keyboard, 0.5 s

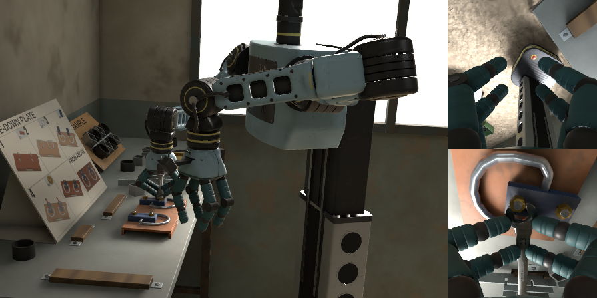R -153 513 1503, -2 99 10, -100 -1 -10, 18, tips 19 -18 108, 19 17 108, -19 11 109, -19 -10 109. L -26 375 987, 1 100 -1, -70 1 72, 33, tips 19 25 131, 19 -25 131, -19 -25 131, -19 25 131. Base. Camera 546, 1 24 97, 100 -4 0

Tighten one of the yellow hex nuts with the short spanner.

R> d2 f1 s5 x15 index 0 1 1 middle 0 0 -1 ring 0 1 -1
